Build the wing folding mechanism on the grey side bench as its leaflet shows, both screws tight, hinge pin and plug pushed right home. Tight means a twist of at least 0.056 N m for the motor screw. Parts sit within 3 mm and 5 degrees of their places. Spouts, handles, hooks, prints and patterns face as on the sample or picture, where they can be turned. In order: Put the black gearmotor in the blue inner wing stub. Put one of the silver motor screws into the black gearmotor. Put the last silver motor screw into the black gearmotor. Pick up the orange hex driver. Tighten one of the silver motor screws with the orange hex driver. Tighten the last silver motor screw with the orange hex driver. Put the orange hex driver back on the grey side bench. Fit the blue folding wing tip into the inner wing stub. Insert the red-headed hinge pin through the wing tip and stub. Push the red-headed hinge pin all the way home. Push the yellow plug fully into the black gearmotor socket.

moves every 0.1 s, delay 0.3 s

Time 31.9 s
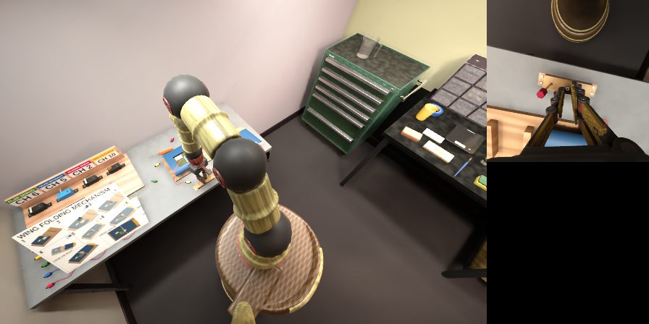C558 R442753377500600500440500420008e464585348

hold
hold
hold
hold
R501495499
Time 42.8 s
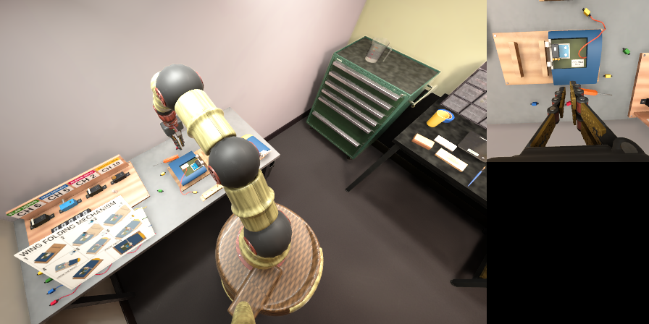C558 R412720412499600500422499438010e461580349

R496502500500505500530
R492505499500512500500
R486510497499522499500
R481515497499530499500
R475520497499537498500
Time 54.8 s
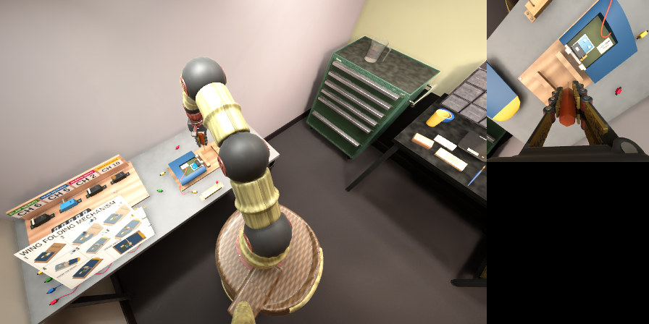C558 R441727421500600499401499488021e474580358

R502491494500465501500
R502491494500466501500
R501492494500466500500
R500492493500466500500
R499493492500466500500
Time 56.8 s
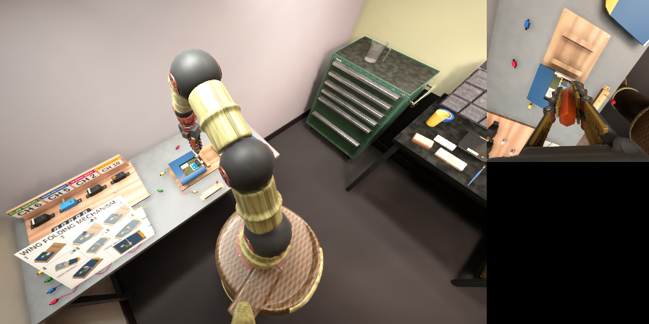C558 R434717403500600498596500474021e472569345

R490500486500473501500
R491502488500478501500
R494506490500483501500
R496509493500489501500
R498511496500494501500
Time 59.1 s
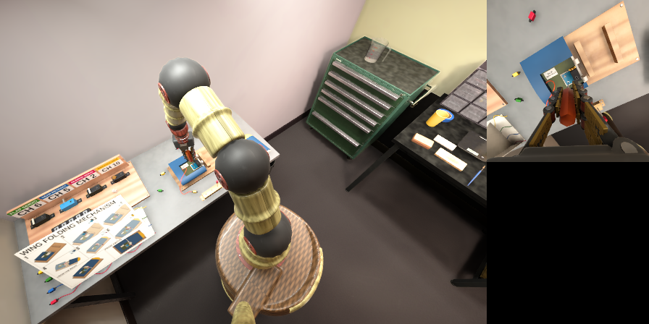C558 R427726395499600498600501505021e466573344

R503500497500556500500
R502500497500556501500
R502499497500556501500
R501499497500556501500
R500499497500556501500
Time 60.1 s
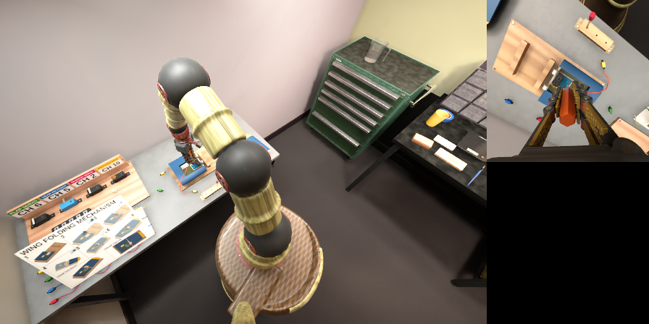C558 R429726393500600502453501412021e467572343

R498499498500557501500
R498499498500557501500
R498499499500556501500
R498499500500556501500
R499499500500556501500
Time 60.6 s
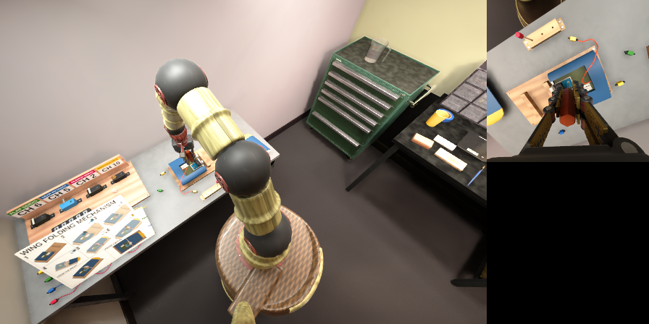C558 R427726392502600502400502498021e465572341

R499499500500556500500
R499499500500556500500
R499499501500556500500
R500499501500556500500
R501499501500556500500
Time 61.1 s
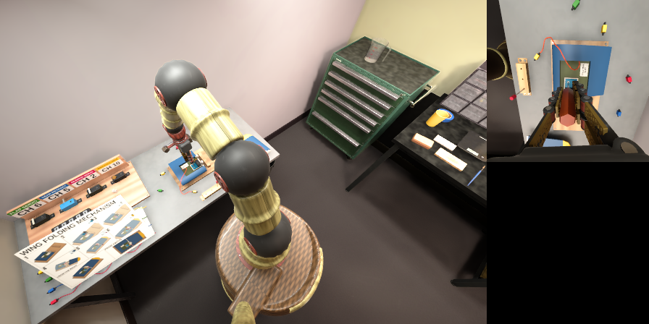C558 R426726393503600500450501587021e465573342

R501499501500556500500
R502499501500552500500
R501499500500532500500
R501499498500511500500
R500499498
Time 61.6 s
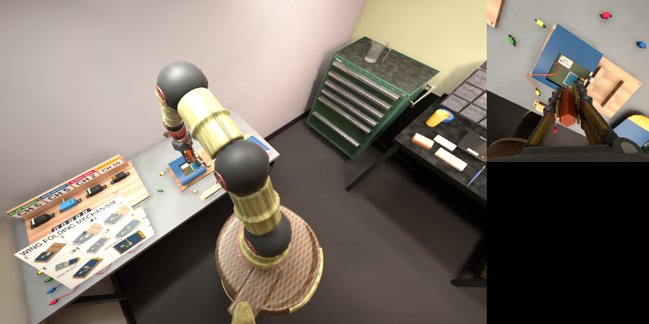C558 R426726394501600498549501587021e465574343

hold
hold
R501497498499497500500
R500495498499493500500
R500494498500485500500
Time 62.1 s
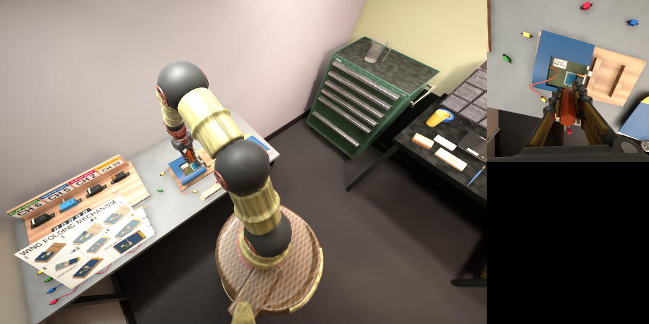C558 R426726394501600499558500582021e465574343

R500495497500475500500
R500496497500461500500
R500498497500449500500
R501498497500444500500
R502498496500443500500
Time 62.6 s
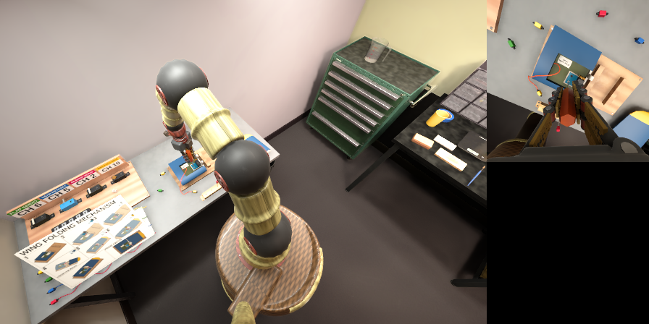C558 R426725393502600499521501598021e465573343

R502498497500443500500
R502498497500444500500
R503498497500444500500
R503498498500443500500
R503499499500443500500
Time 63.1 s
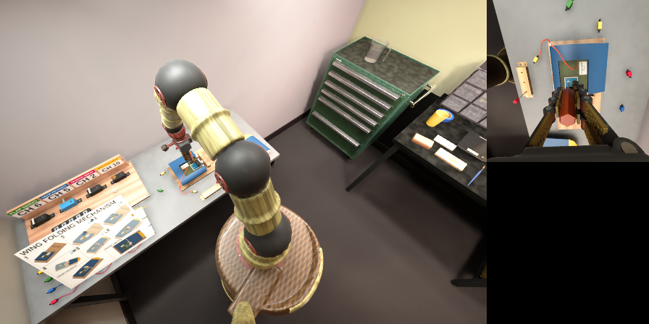C558 R426725392502600501424501565021e465572341

R504499499500443500500
R504498500500443499500
R503497501500443500500
R503498501500443500500
R503499501500443500500
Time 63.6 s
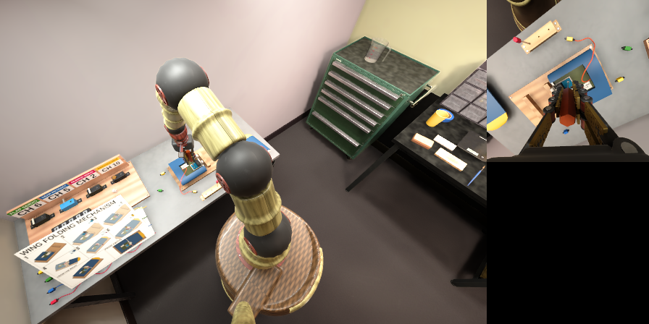C558 R428725392501600502407501464021e466571341

R502498501500443500500
R501498502500444500500
R500498502501443500500
R500498502501443500500
R499498502500443500500
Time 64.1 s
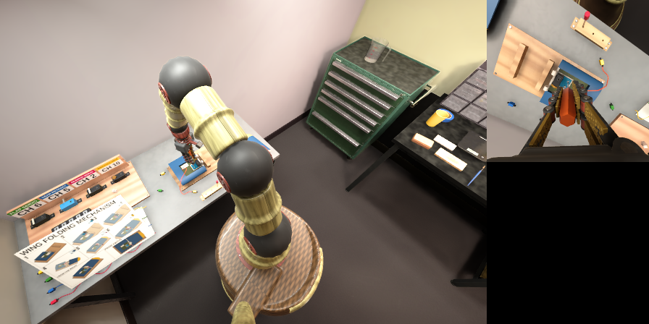C558 R429725393498600501488501401021e468571342

R499498501500443500500
R499498500500443500500
R499498500500443500500
R498499500500443500500
R498499499500448500500
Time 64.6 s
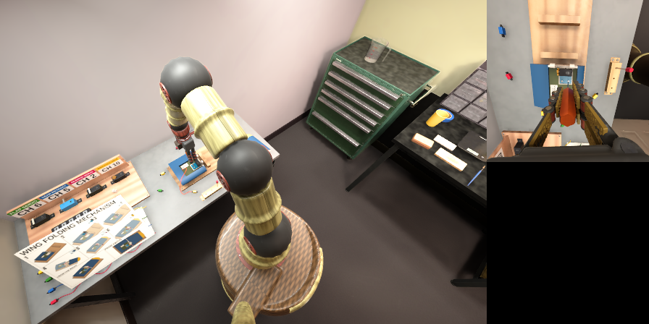C558 R428725394498600499582501443021e468572343

R499499499500472500500
R500499499500498501500
R501500499500510501500
R502501499501516500500
R503501499501531500500
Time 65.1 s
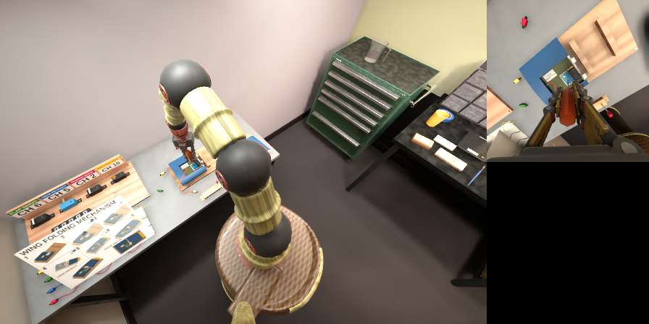C558 R427725395499600498600501504021e467573344

R503501498500545500500
R503502498500552500500
R503502498500554500500
R502502497500554500500
R502502497500554500500
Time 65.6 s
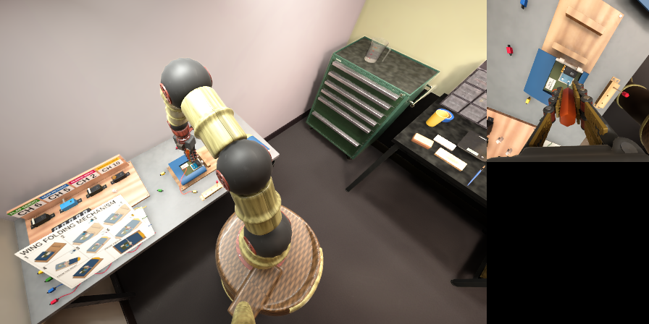C558 R428726395498600499582501443021e467573344

R502502496500554500500
R502502496500554500500
R501502496500553500500
R501502496500553500500
R501502496500554500500
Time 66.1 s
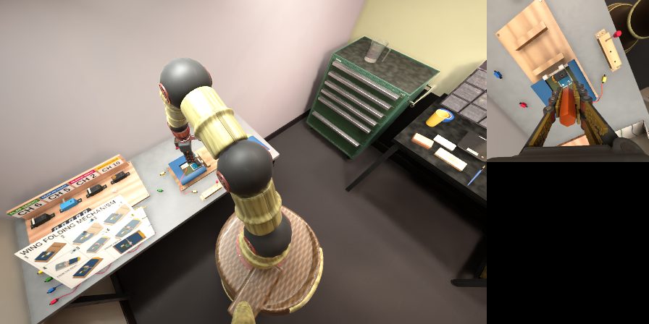C558 R428726394498600501495501400021e467572343

R501502496500554500500
R500502496500554500500
R499502496500554500500
R499502497500554500500
R498500499500553501500
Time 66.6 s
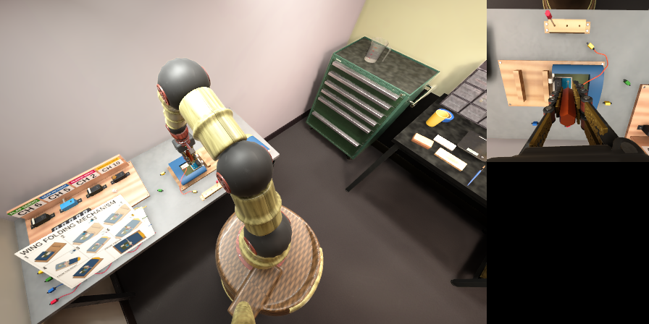C558 R428726393500600503413501450021e466572342

R498499499500553501500
R498499499500553501500
R499499500500553500500
R499499501500553500500
R500499501500553500500
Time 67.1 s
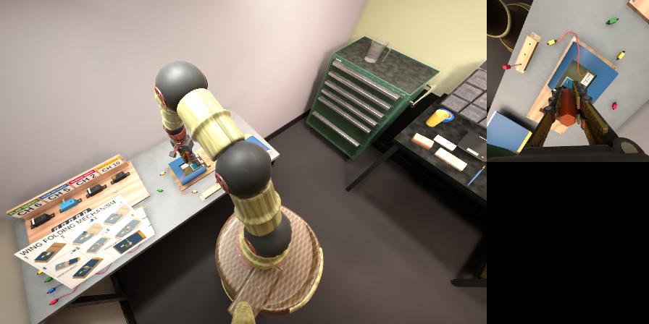C558 R427726392502600502412501548021e465573341

R500499500500554501500
R501499501500554500500
R501499501500553500500
R501499501500553500500
R501499500500549500500
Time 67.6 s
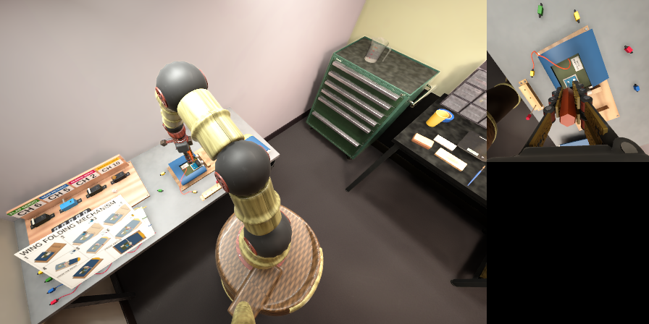C558 R426726393502600499494501600021e465574342

R501499499500531500500
hold
Re492501509
R500499499499500500500
hold
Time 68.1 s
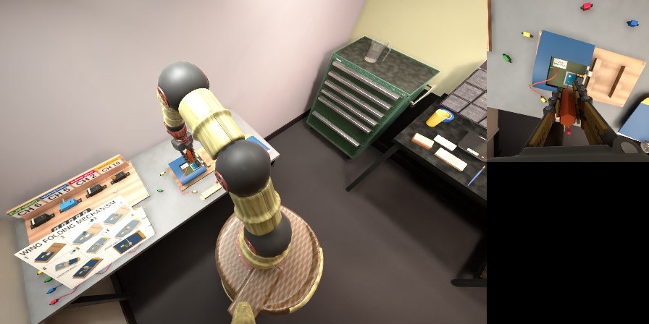C558 R426726394501600499558500581021e466574343

hold
hold
R500497498500497500500
R500495498500492500500
R500494498499484500500
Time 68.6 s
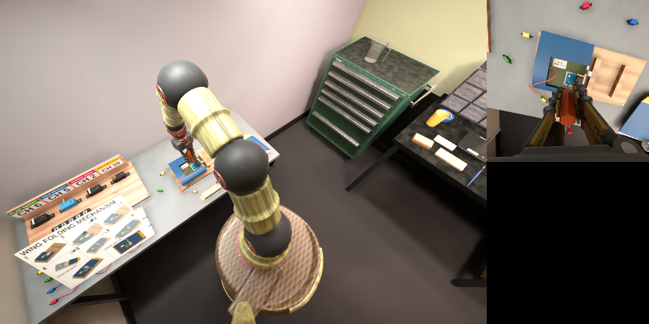C558 R426726394501600498558501581021e465574344

R500495497499475500500
R500497497500461500500
R500498497500449500500
R501498497500444500500
R501498497500443500500
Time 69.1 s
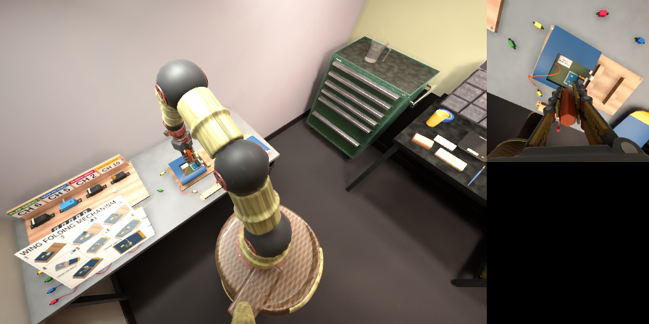C558 R426725393502600499521501598021e465573343

R502498496500444500500
R503499496500444500500
R503499497500443500500
R503498498500443500500
R504498499500443500500
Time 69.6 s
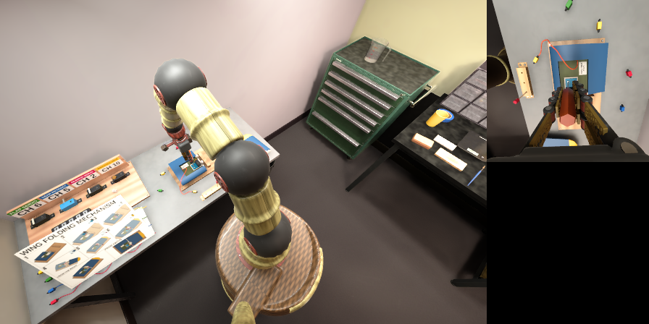C558 R427725392502600501424501565021e465572342

R504498499500443500500
R504498500500443500500
R503498500500443500500
R503499501500443500500
R503498502500443500500
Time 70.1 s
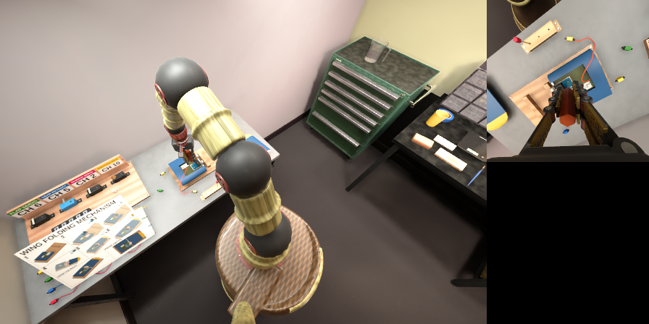C558 R428725392500600502407501464021e466571341

R502498502500443500500
R501498502501443500500
R501498501501443500500
R500498501500443500500
R499498502500444500500
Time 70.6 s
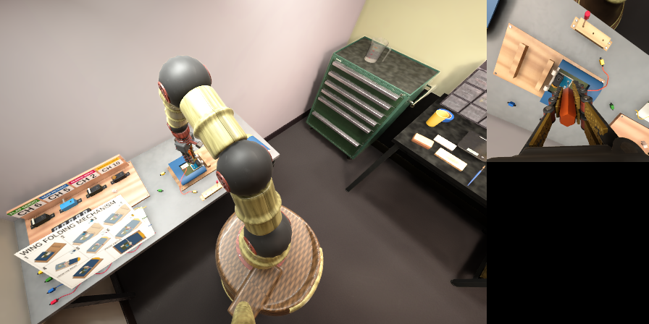C558 R429725393498600501488501401021e468571342

R499499502500444500500
R499498501500443500500
R498498500501443500500
R498498500501443500500
R498498499500448500500
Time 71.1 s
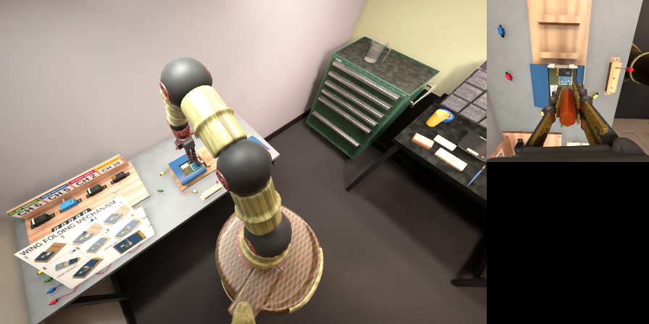C558 R428725394498600499582501442021e468572344

R499499499500472500500
R500500499500497500500
R501501498500510500500
R502501499500516500500
R503501498500530501500
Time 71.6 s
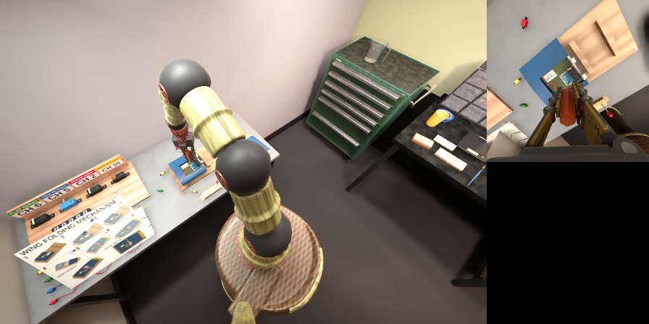C558 R427726395500600498600501504021e467573344

R503500498500545501500
R503499498500552500500
R502499497499553500500
R501499497500553500500
R501499497500553500500
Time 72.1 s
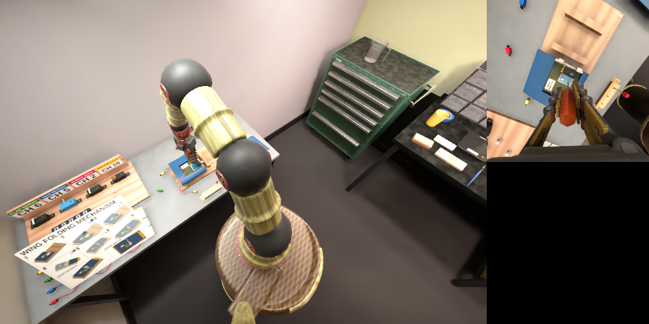C558 R428726395498600499582501443021e467573344

R501499497500553501500
R501499497500553501500
R500499497500553501500
R500499497500553501500
R500499497500554501500
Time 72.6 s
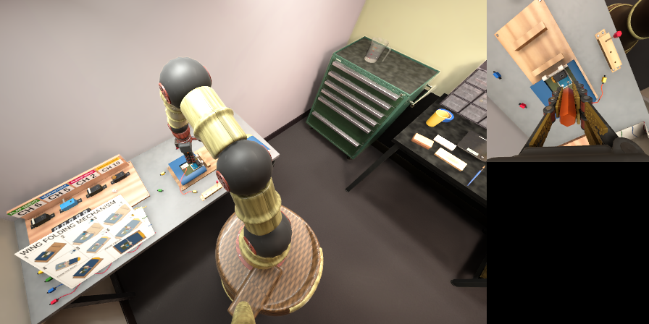C558 R429726393498600502496502400021e467572343

R499499497500554501500
R499499497500553500500
R499499497500553500500
R499499498500553501500
R498499498500553501500
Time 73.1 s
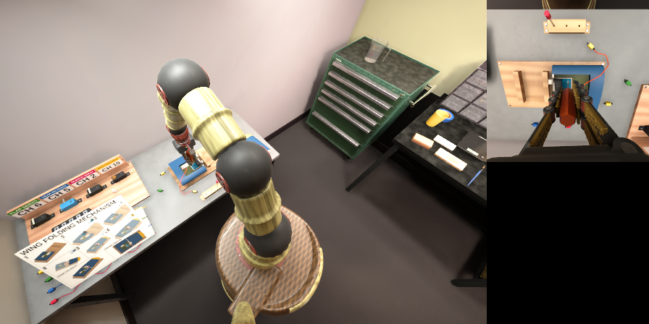C558 R428726392501600503413502451021e466572342

R498499499500553501500
R498499500500553500500
R499499500500554501500
R499499500500553501500
R499499501500553500500
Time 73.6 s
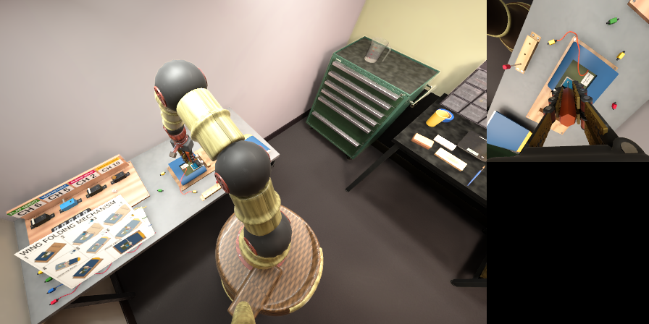C558 R427726392502600501412501547021e465573342

R499499501500553500500
R500499501500553500500
R501499501500553501500
R501499501500554500500
R501499501500550500500
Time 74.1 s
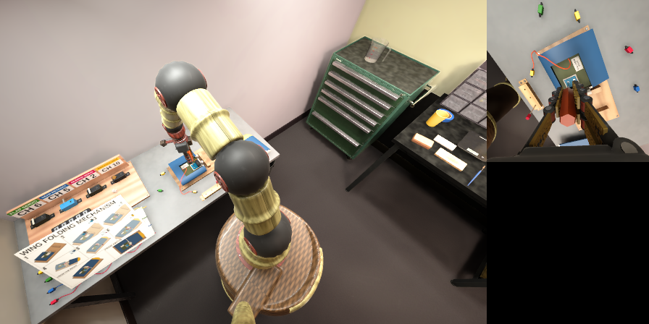C558 R426726393502600499493501600021e465574343

R501499500500531500500
hold
hold
hold
hold
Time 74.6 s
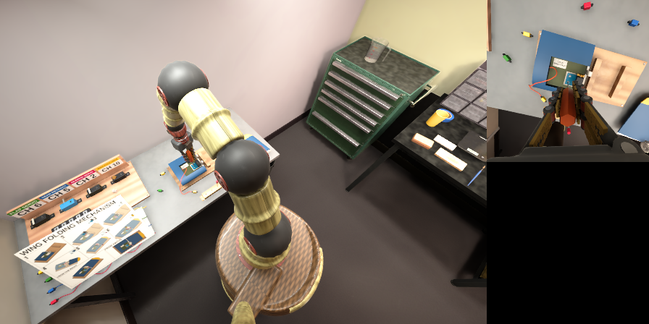C558 R426727394501600498558501582021e465575343

R500497498499497500500
R500495498499493500500
R500495497500485500500
R500495497500475501500
R500496497500461500500
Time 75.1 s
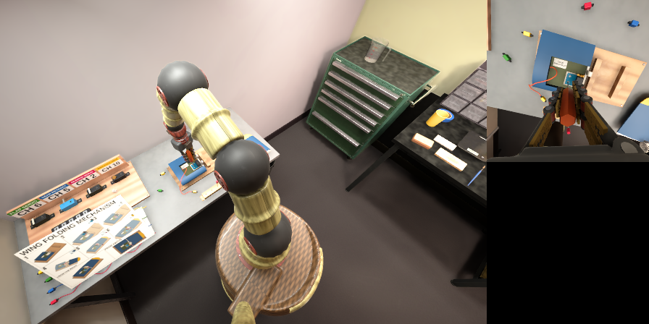C558 R426726394502600498553501584021e465574343

R501497497500449500500
R501498497500444500500
R501499497500443500500
R502499496500443500500
R503498496500444500500
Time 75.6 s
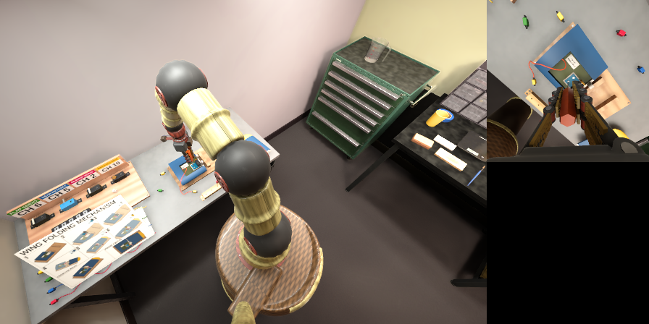C558 R426725393502600500479501598021e465573342

R503498497500444500500
R503498498500443500500
R504498499500443500500
R504498499500443500500
R504498500500443500500
